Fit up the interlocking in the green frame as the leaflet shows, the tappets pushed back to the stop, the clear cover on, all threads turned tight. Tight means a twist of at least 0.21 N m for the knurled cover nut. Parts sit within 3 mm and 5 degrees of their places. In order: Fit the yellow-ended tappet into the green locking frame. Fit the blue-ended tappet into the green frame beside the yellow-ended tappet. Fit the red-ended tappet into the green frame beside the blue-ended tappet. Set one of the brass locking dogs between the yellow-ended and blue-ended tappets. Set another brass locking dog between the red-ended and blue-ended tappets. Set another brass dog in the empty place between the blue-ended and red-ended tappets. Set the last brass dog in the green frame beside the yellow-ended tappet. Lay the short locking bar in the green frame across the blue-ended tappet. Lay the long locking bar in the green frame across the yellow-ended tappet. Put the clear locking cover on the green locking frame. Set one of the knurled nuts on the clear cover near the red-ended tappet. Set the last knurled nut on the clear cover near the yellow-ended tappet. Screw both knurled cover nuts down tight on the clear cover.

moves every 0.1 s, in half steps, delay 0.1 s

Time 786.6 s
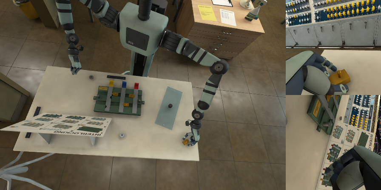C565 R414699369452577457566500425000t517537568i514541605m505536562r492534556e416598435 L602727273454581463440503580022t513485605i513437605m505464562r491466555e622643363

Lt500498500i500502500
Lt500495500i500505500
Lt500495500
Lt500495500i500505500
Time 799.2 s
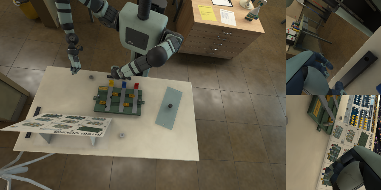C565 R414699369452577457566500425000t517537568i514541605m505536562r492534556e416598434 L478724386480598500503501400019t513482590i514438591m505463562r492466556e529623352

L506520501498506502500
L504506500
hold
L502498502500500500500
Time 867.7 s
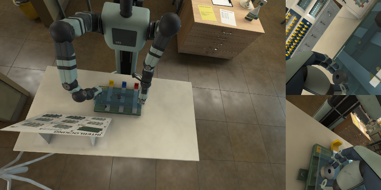C565 R452714341501600500545500589034t512516604i520563606m505563605r492534555e437616365 L523714338500600501497499600034t513484605i520438605m505437605r492466555e535599375

R506500502500406502500t500504500i500495500 L502500500500404500500t500495500m500505500
R504498502500434500500t500504500i500496500m500496500 L502498502498430500500t500495500i500504500m500505500
R500498504500474500500t500504500i500496500m500496500 L500498504t500500499i500504500
Ri499498500m500499500 L498498502500494500500t500493499i499502500m500502499
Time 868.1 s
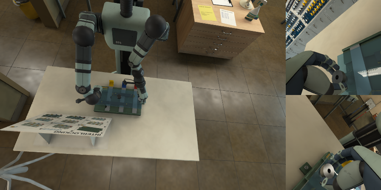C565 R453714341500600500494500600026t512520604i520559605m505559605r492534555e452618366 L523714338500600500448500585027t513481605i520441605m505442605r492466555e525602375

Rt501515496i499494498m500495498r500500498 Lt501485496i499505499m500506497r500500498
R500500502500500500500t503524492i499490497m500491496 L500500502t502479494i499507498m499509496
Rt503526490i499488496m500490496r500500497 Lt502479493i499508497m499510496r500500498
R500498504500504500500t504528490i498486496m500488496 L502498502500504500500t502478493i499510497m499512496r500500498
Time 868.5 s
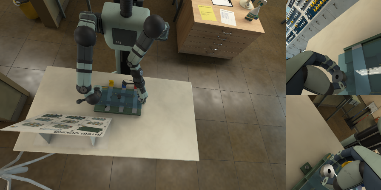C565 R453714341500600500493500600022t512522604i520557605m505557604r492534554e453618366 L523714338500600500446500584022t513478604i520444605m505443605r492466554e524602375

R498498504500540500500t504529488i498485495m499487495r500500498 L502498500500538500500t502475491i499511497m500513495r500500498
R498498502500580500500r500500498 L502498500500580498500t503472489i498512496m500515494r500500498
R496498502500594500500t505528489i498486496m499488496r500500498 L502498502498592498500t502471488m500513494r500500498e580484496
R498498502500586500500t505526490i498487496m500489496r500500498 L502498502498584500500t501472489i498510497m500513495r500500498e574484504
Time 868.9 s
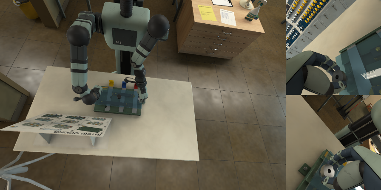C565 R453714341500600500520500598021t511523604i521556605m505556604r492534551e443617365 L523714338500600501471499596021t514478604i520445604m505445605r492466551e531601375

R498498502500578500500t506524491i498488496r500500498 L502496502498578500500t500474490i499510497m500511495r500500498e594494500
R498498502500576500500t506522493i498489497m500490497r500501498 L502498500498576500500t499476492i499509498m500511496r500499498
R498498502500576500500t505519494i498490497m500492497 L502498500498576502500t499478493m500511496r500499498
R498498502500576500500t505518494r500501499 L502498500498576502500t498480493i499508497m500510496
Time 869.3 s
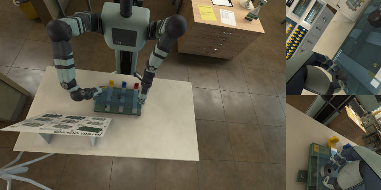C565 R453714341500600500571500571021t511523604i521557605m505556605r492534549e426615367 L523714338501600500528499596021t514478604i519444605m505444605r492466549e550599375

R498498502500586500500t504516496i498491498m500494498r500501499 L502498500500584500500t498483495i500507498m500508497r500499499
R498498502500602500500 L500498498500600500500t497486496i500505499m500507498
R498498502500612500500t503519494i498490497m500493497 L500498498498614500500t497484495i499507498m500508497
R500500502500618500500t502518494r500501499 L502498500498620502500
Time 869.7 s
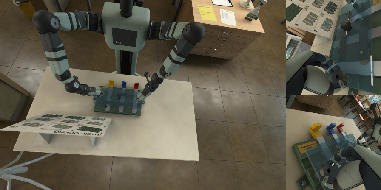C565 R453714341500600500599500516022t513522604i520557605m505556605r492536548e413611374 L523714338501600501578499562022t514478604i520444605m505444605r492464547e570605375

R500500502500620500500i499490497e471480535 L502498498498620502500i499506498
R500500502500620500500t502520493i499489497 L502498498500620500500i499507498
R502500502500610500500t503523492i499488497m500492497 L500498498500612500500t498480494i499508498m500510496
R502500500498594500500t503525491i499487496m500491497e552478491 L500498500500596500500t499478492i499510497m500512495
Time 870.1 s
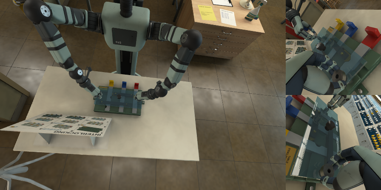C565 R452714341500600501576501435021t513522604i520557605m505555604r492536547e408606381 L523714338501600500598499481022t513478604i520444605m505443605r492464547e567611369

R504500500498582500500 L500498500498584502500t499477492
R504500500500578500500t503524491i498488496m500492497 L500498500498578500500t499478492
R504500502500576500500t504522492i498490497 L500498500500576500500
R504500502500574500500t504521493m500493497 L500498500500576500500t498480493i498509497
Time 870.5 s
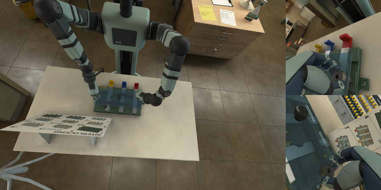C565 R452714341500600501523500403021t511522604i521556605m505555604r492536547e423601379 L523714338500600500568499427021t513477604i520444605m505443605r492464547e554615363

R504502502500578500500t503515496i499493498m500495498e622506493 L500498500500578500500t499486496i499506499m500508497
R504502502500588500500t501504500i500498500m500498500e598520489 L500498500500588500500t500496499i500502499m500503499
R504500502500596500500t500499500i501500500m500499500 L498498500500594498500t501501500i501500500m500501500
R504500502498570502500i500501500m500501500 L498498502500568498500i500499500m500500499
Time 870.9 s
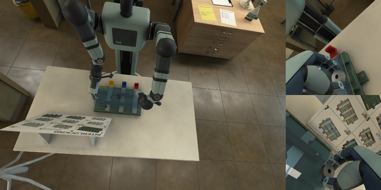C565 R452714341501600500467501405022t511521604i520556605m505556604r492536547e448600378 L523714338500600500517500401022t512477604i520444605m505442605r492464547e538617361

Rt501500500 Lt500501500m500499500
R502502502500474502500t501500500i499502500 L502498502500474500500t499501500i499499500
R500500502502426500500t501497500i500504500m500502500 L502500502498428500500t499503500i500497500m500497500
R500498502500410500500t501496500i500505500m500505500r500499503 L500500502500408500500t499505500i500494500m500495500r500501503
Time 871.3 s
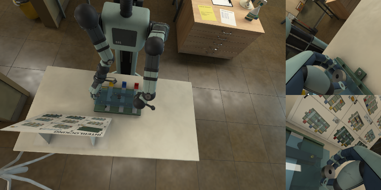C565 R453714341500600500447499415026t511519605i520557605m505558605r492536547e455602378 L523714338500600500495500400026t513479604i520442605m505441605r492464547e530618362

R498498500498414500500m500506500r500499504e394490501 L498498502500414500500r500501504
R496500500500422500500r500499504e412492508 L498498502500424502500i500497500r500501505
R498496502500424500500t501500500m500501500r500499505 L500498504500426502500t500501500i499500500m500500499r500501505
R500496502498424500500r500499504 L500498504500426500500m500501500r500501504
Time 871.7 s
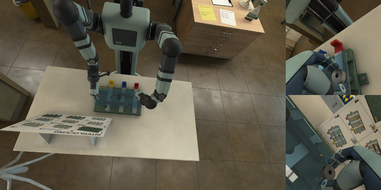C565 R452715341500600500505500400034t512516605i520562605m505563605r492535550e435599378 L523714338500600500553500415035t513484604i521436605m505436606r492465551e549616362

R498498500498424500500r500499504 L500498502500426500500
R496498500500418500500 L498498502500420500500e565486524
R498498502500402500500 L500498502500404500500
R500498502500388500500 L502498502500390502500
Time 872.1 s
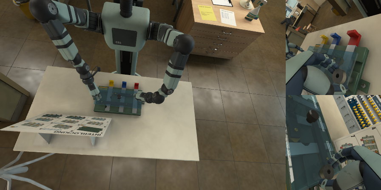C565 R452714341500600500564500423034t512516605i520562605m505563605r492534555e410605381 L523714338501600500594499465035t513484604i520437605m505437605r492466555e566611368

R500498502500382500500 L502500502498384502500
R500498502500380500500 L500500502500384500500
R500500504500382500500 L500498500500384500500
R500500504500388500500 L500498500500388500500
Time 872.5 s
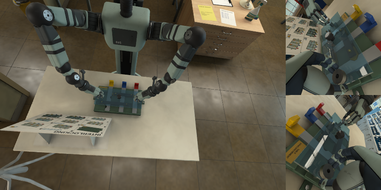C565 R453714341500600500600500498034t512516605i520562605m505563605r492534555e413610375 L523714338500600501588499547035t513484604i520437605m505437605r492466555e572606375

R500500504500402500500 L500498500498402500500e448478497
R500500504500416500500 L498498502498416500500
R500500504502424502500 L498496502498424500500
R500498504500426502500 L498498502500426500500
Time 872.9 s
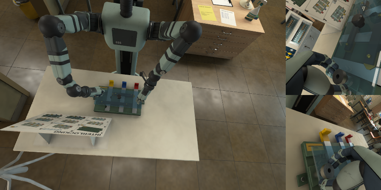C565 R453714341500600499582500557034t512516605i520562605m505563605r492534555e422614369 L523714338500600500545500589035t513484604i520437605m505437605r492466555e562602375

R500498504500428500500 L498498500500426500500
R500500504500426500500t500502500i500499500 L498500502500424500500t500499500i500501500m500502500e392506501
R500500504500416500500t500505500i500496500m500496500 L500500502500412500500t500495500i500504500m500505500e424522490
R504500502500404502500 L502500502500402502500m500506500
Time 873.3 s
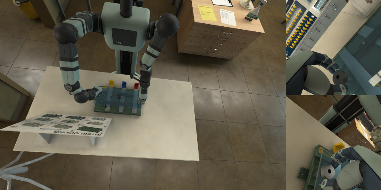C565 R452714341500600500541500591034t512516605i520562605m505563605r492534555e436617365 L523714338501600500493500600034t513484604i520437605m505437605r492466555e536599375

R504500502500426502500t500505500i500496500 L502498500498424500500t500495500i500504500m500506500
Rt500504500i500496500m500496500 L500498502498464500500t500501500i500504500
R500498502500494500500t500499500i499501500m500496501 L500498502500490500500t501498499i501500500m500501499
Rt500503499i499499500m500501500 Lt502486497i500505499m500506497r500500499
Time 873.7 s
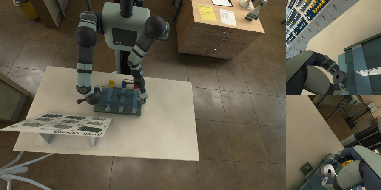C565 R453714341500600500493500600025t513520605i520558605m505559605r492534555e453618366 L523714338500600499446501584026t512481605i520442605m506443606r492466555e525603375

R500500502500502500500t501515496i499494499m500496498r500500499 Lt503474492i499510497m499512495r500500497
R500500502500532500500t502523492i499489497m500491496r500500497 L500500500500530500500t503470489i498513496m499515494
R500498502500574498500t502522493 L498500500500574500500
R500498502500592498500t502523492i498489497m500490497 L498500500500594500500t503470488i498512496m500515494r500500498e568480500
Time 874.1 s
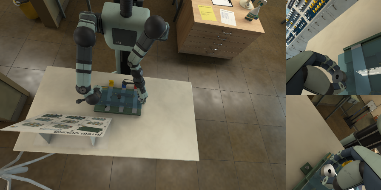C565 R453714341500600500508500600022t513523604i520557605m505558604r492534553e444618365 L523714338500600500458500591021t512479604i520445605m505445605r492466552e530601374

R500496502500586500500t502523492i498489497m499490496r500500498 L498500500500588500500r500500498e566482504
R500496500500576500500t503524491m499489496r500500498 L498498500498578500500t503472489m500514494r500500498
R500498500500574500500t503525491i498488497r500500498 L498500500498576502500t502475491i499510497m499512495r500500498
R502498500500576500500r500500498 L498500500500576502500t502478493i499509498m499511496r500500498
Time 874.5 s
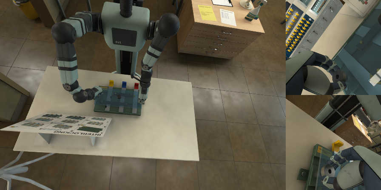C565 R452714341500600500559500581021t512523604i520557605m505558605r492534551e430616366 L523714338501600501512499599021t512478604i519445604m505445605r492466550e542599375

R502496500498578500500i498487496m500488496r500500498 L500500500500578502500t502479493i500508498m500510496r500499498
R500498500498584500500t502525490r500500498 L498500500500586502500t501481494i500507498m500509496
R500498500500598500500r500501498 L498500500500602502500t501482495m500508497
R500498500500610498500t501524491i499488496m500489496 L498500500500614502500t500483495i499506498r500499499
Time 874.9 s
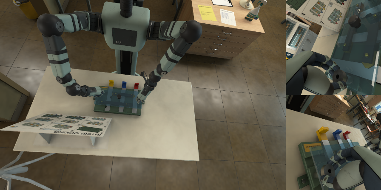C565 R453715341500600500594500535021t513523604i520557605m505557605r492534549e418612371 L523714338501600501563499577022t513479604i520444605m505445605r492466548e567604375

R500498498500616498500t501523492i499489497m500490496e449478543 L500500502498620502500i499505499m500507498
R500498498500618500500t501522492i499490497m500491496r500501499 L500500502498620502500
R500498498500616502500t501521493i498491497 L500500500500620502500t500480494i499507498m500509497r500499499
R502498498498610502500t501519494m499492497 L500500500500614502500t500478493i499509497m500510495
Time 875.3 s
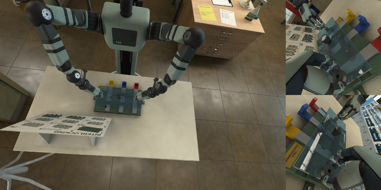C565 R453715341500600501584500445021t513523604i521557605m505557605r492536547e409606381 L523714338501600500600499495022t513479604i520444605m505445605r492465547e567611369

R502498498498598500500i498492498e550478493 L500500500500600502500t500477493i499511497m500512495
R502498498498586500500t501520493i499491498 L500500502500586500500t500478493
R502500498500580500500t502522493m500492497 L500500502500580500500
R502500498500576500500t502523492i499490497m500491497 L502500502500578500500t500479493i498510497
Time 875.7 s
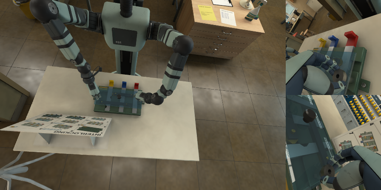C565 R453714341500600501537500407022t513522604i520556605m505557604r492536547e418602380 L523714338500600500578500437021t513478604i521444605m505445605r492464547e558614364

R502500500500574500500 L502500502500574500500t499481494i498509497m499511496
R502500500500576502500t501516495i499493498m500494498e608508491 L502500502500576500500t499487497i499506499m500507498
R502500500500588502500t501505499i500498500m500498499e582522486 L500500500500586500500t500496499i500502499m500502499
R500500500500596500500t501499500i500501500m500500499 L500500500500592500500t501500500i501500500m501500500
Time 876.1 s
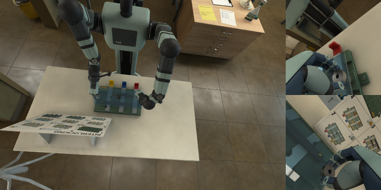C565 R453714341501600500484500401021t512522604i520556605m505557605r492536547e443600378 L523714338500600501532501405022t512478604i520444605m505444606r492464547e543617361

R500500502500570502500i500501500m500500499 L500500502500566500500t501501500i501500500
Rt502500500i500502500m500501500 L500500502i500499500m500500499
R502500502500474502500t501500500 L502500502498472500500t500501500
R502500500500428500500t501497500i500504500m500503500 L502500502498428498500t500504500i500497500m500497500
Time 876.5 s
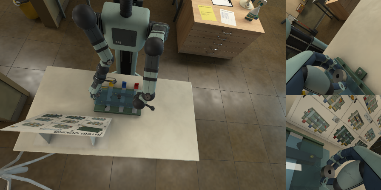C565 R452714341500600500441500419025t512520605i521557605m505559604r492536547e454603377 L523714338500600501487501401025t513480604i521442605m505443606r492464547e528619363

R500500502500410500500t501494500i499505500m500505501r500499503e430482506 L502500502500410500500t500505500i500495500m500494500r500501503
R498500502498414500500r500499504e432482512 L500500502500414500500i499496500m500494500r500502505
R498496502498422500500t500498500m500502501r500500505 L500498502500422500500t500502500i499498500m500497500r500502506
R498496502498424500500r500499505 L498496502500426500500r500501505
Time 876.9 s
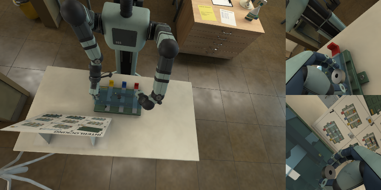C565 R453715341500600500492500400034t513516605i520562605m505563605r492535549e442599378 L523715338500600500542500409034t512484604i521437605m505437605r492465549e545617361

R496498500500424500500r500499504 L496498504500426500500m500501500r500501504
R496500500500424500500r500499503 L498498502500426500500r500500503
R498498502500418500500 L500498502500420500500
R500498502500402500500r500500501 L502498502500406500500
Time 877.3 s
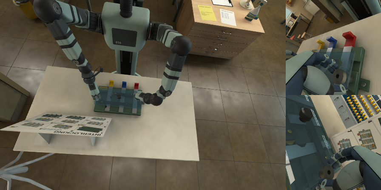C565 R453715341500600500544500410035t513516605i520563605m505563605r492534554e417603380 L523714338501600501583500444035t512485604i520437605m505437605r492466555e559614365

R500498502498388500500 L502500504500392500500e565480536
R498498502498382500500 L500500502500384500500
R498498502500382500500 L500498500498384500500
R500500502500382500500 L500498500498384500500
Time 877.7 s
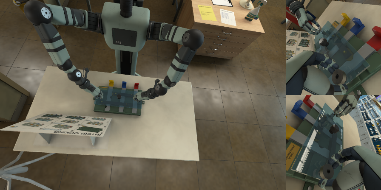C565 R453714341500600500594500466035t513516605i520563605m505563605r492534555e408608379 L523714338501600501599499517035t512485604i520437605m505437605r492466555e571609372

R500500504500388500500 L500498500500388500500
R500500504500402500500 L500498500500400500500e446476497
R500500504502416500500 L498498500498414500500
R500498504502422500500 L498498502498422500500
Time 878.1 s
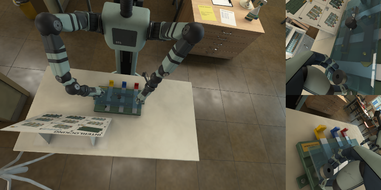C565 R453715340500600499586500551035t513516605i520563605m505563605r492534555e422614369 L523714338500600501550499586035t512485604i520437605m505437605r492466555e562602374

R500498504500424500500 L498498502500424500500
R500500504500426500500 L498498502500424500500
R500500504500426500500t500502500i500498500m500498500 L498498502500424498500t500498500i500501500m500502500e394508499
R502500504498414502500t500505500i500495500m500495500 L500500502500412498500t500495500i500505500m500505500e426522490
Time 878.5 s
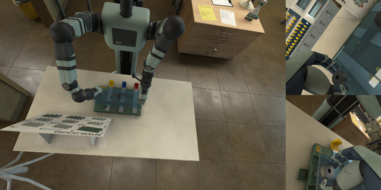C565 R452714341501600500546499589035t513516605i520563605m505563605r492534555e436617365 L523714338500600501498499600035t512485604i520437605m505437605r492466555e536600375

R504500502498404502500t500505500m500495500 L502500502500402500500m500505500
R506500502500430502500t500505500i500495500m501495500 L504498502498426500500t500496500i500505500m500505500
R502498502500470500500t500502500i500498500m501498500 Lt500496500i500504500m500504500
Rt500506498i500496499m500497498 Lt501493498m500504498
